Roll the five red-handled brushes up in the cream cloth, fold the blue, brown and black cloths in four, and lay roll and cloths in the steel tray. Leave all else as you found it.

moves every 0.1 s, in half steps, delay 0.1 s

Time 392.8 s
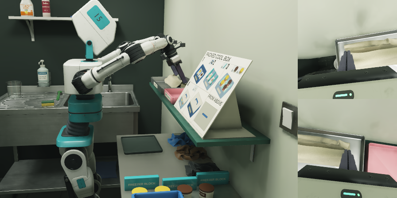C514 R557574661545589506513500401002e485527595 L551573725544590506513500401002e461533762

R504514501498500511500 L506520499499500513500
R502514502498500511500 L502518498499500513500
R499514504498500511500 L498516498498500511500
R500512502498500511500 L498516498498500511500
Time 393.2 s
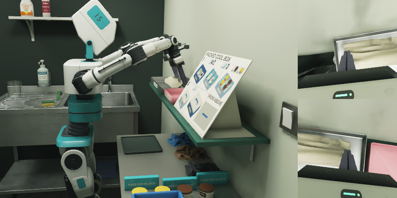C514 R558577661536593505513500401002e487529600 L552577724535594504513500401002e465535757

R500508502498500511510 L500512500498500511510
R500504500499500506507 L500506500499500506507
R500502500500500502500 L500502498500500502500
hold
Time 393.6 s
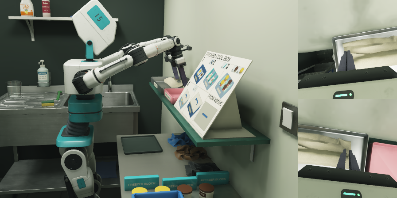C514 R558579662531595504513500401011e488531605 L552579724529596503513500401009e467536754

R500500500500500500508 L500500500500500500504
hold
hold
hold
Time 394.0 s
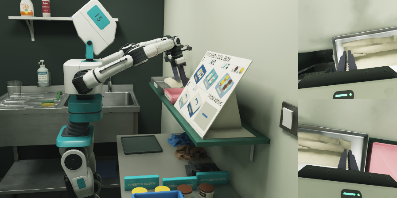C514 R558579662531595504513500401014e488531605 L552579724529596503513500401016e467536753

hold
hold
R500498500500500500508 L500500500500500500508
hold
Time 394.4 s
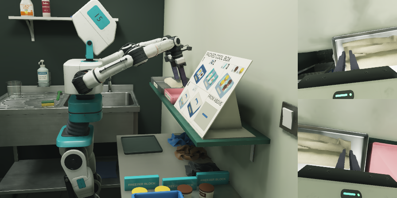C514 R558579662531595504513500401024e488531605 L552579724529596503513500401023e467536753

R500498500500500500503 L500496500500500500503
R502486502501500496500 L502484500501500496500
R505472503502500489503 L504470497502500491503
R505464503501500487500 L504464499501500487500
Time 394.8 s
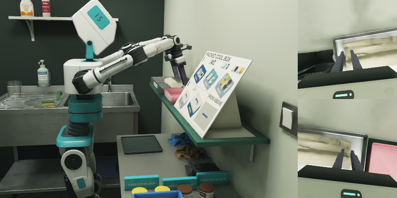C514 R558576662534594504513500401030e487529604 L552576724532595504513500401030e467534754

R509468504502500489503 L508466498501500487503
R517482511500500492500 L518482498500500492500
R524498515501500494503 L523498495501500496503
R523508514501500496500 L524508497501500496500
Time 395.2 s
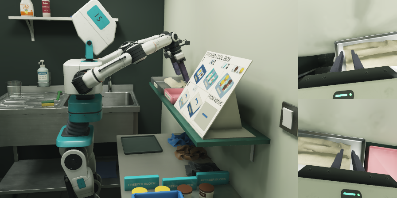C514 R561571664540592505513500401036e486528604 L555571724538592505513500401036e466533754

R519506512501500496500 L522506497501500496500
R512502508 L512502499499500496500
L504502499500500498500
hold
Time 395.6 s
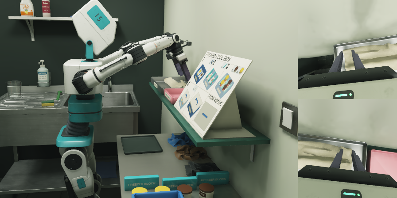C514 R564573666542591506513500401036e487529608 L558572723540591505513500401036e467534752

L500500500
hold
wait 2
R504512497499500504503 L501514504499500504500
R507524496497500507504 L504526507498500511503
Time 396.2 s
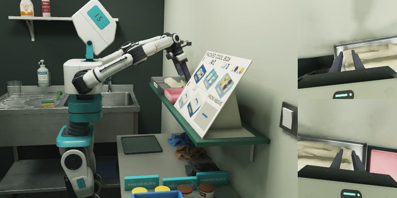C514 R564573666542591506513500401036e487529608 L558572723540591505513500401036e467534752

R509532496498500509500 L506534509499500513500
R507532494500500508500 L504532509500500510500
R502528498499500506500 L501528506500500508500
R500522500499500504500 L498522502499500506500
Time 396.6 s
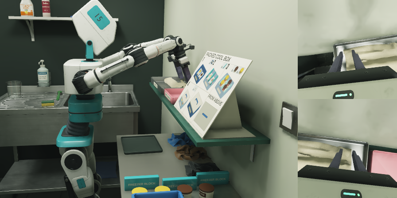C514 R566579665536593504513500401040e488533611 L559579725533594504513500401039e470537749

R500520498 L498520502499500504500
R502516498500500502500 L500518502499500504500
R502512498501500504500 L500512500501500504500
R500508500 L500508498501500504500
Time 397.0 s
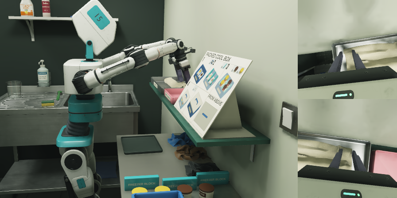C514 R566583664534594504513500401040e489535611 L559583726529596503513499401039e471539748

R500504500
hold
hold
R500500500500500500494 L500500502500500500493
hold
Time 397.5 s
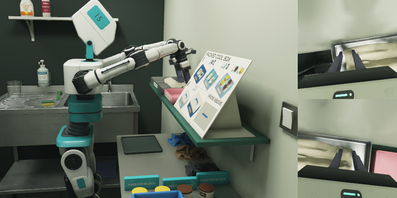C514 R566584664533594504513500401040e489536612 L559584725527596504513500401039e472539746

hold
hold
hold
hold
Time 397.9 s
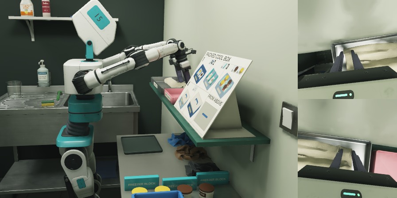C514 R566584664533594504513500401034e489536612 L559584726527596504513500401032e472539746

R500500500500500500493 L500500500500500500494
hold
hold
hold
R500500502500500500493 L500500500500500500493
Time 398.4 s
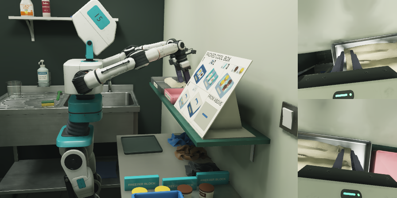C514 R566584664533594504513500401027e489536612 L559584726527596504513500401026e472539746

hold
hold
hold
R500500500500500500493 L500500498500500500494
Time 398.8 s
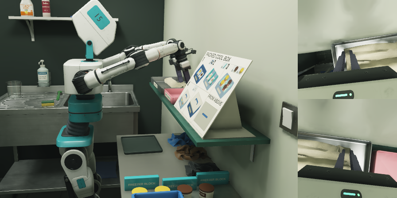C514 R566584665533594504513500401020e489536612 L559584726527596504513500401019e472539746

hold
hold
hold
R500500500500500500496 L502500500500500500496
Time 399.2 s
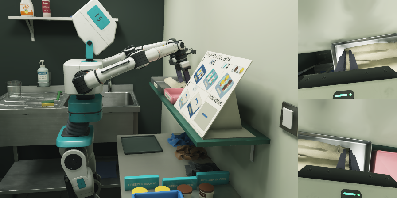C514 R566584665533594504513500401013e489536612 L559584726527596504513500401013e472539746

hold
R500500500500500500497 L500500500
hold
R500500500500500500507
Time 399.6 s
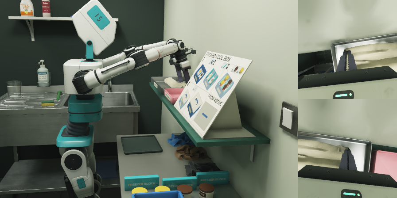C514 R566584665533594504513500401002e489536612 L559584725527596504513500401007e472539746

hold
hold
hold
hold
hold
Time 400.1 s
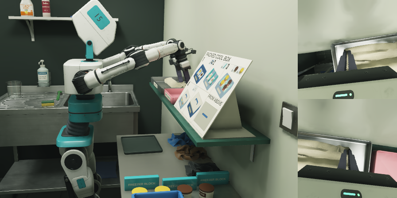C514 R566584665533594504513500401008e489536612 L559584725527596504513500401007e472539746

R500500500500500500492 L500500500500500500493
hold
hold
hold
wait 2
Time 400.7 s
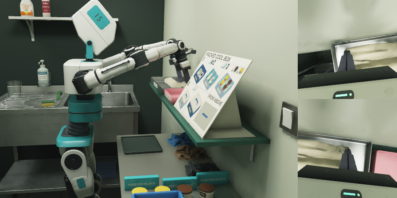C514 R566584665533594504513500401002e489536612 L559584725527596504513500401001e472539746

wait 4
R496492499 L496490501
R493482495 L492478500500500498500
R489476494500500498500 L488470501
R487474495e489476488 L484470501502500498500
R485474495500500500500e490478492 L482472500
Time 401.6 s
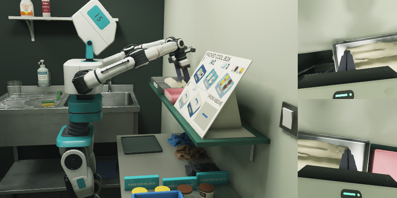C514 R564581664533594504513500401002e489534610 L558580726528596503513500401001e471538747

R483474495501500504500 L480472500500500502500
R479476496499500506500 L477472499
R476478495 L473474498498500502500
R470478494499500504500 L467476499499500504500
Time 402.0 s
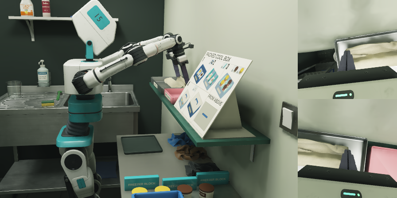C514 R561576663531595504513500401002e487530609 L553574725528596504513500401001e468534749

R466480493499500506500 L463478498500500508500
R468484494500500508500 L467482497500500508500
R475488497500500508500 L473486498499500506500
R485494499 L484494499499500504500
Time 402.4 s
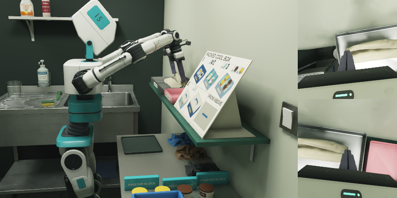C514 R553571661527596504513500401002e485527607 L545569725524597504513500401001e466531752

hold
hold
hold
hold
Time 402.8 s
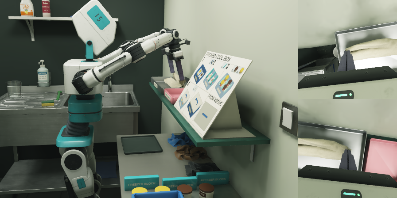C514 R552570661526597503513500401002e485527607 L544569725522597503513500401001e466531752

hold
R499494496 L498494502
R499490494498500502500 L497486505498500502500
R498486492 L495484505
R497488495500500502500 L495488503500500502500
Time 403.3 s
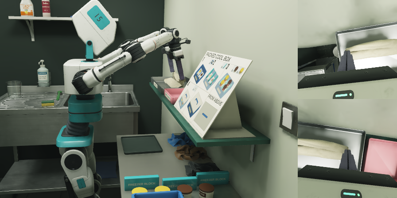C514 R552569661525597503513500401002e485526607 L543567725521598502513500401001e466531751

R491492494501500504500 L492492502501500504500
R487496495499500506500 L488496501499500506500
R483498495497500507500 L482500500499500506500
R479500498497500507500 L475500499499500506500
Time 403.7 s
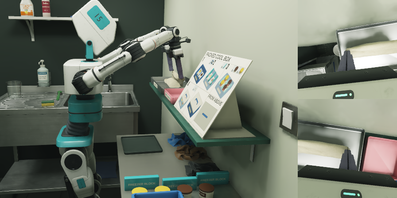C514 R550567659522598503513500401002e485526607 L541565726518598502513500401001e466530750

R477500499499500506500 L473500498499500506500
R477500497499500506500 L475500497499500506500
R481502496499500506500 L479502498499500506500
R483506497499500506500 L479506498499500506500
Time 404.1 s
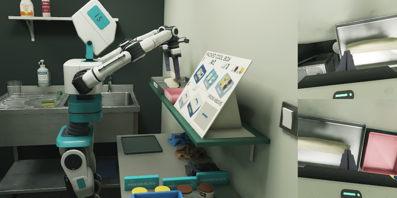C514 R545567659517598502513500401002e484525606 L536565725514599502513500401001e464529753

R484510499499500506500 L481512496499500506500
R485514499499500506500 L483516497500500508500
R487516499499500506500 L483518497500500508500e495500507
R490516500499500506500 L485518497499500506500e496500509
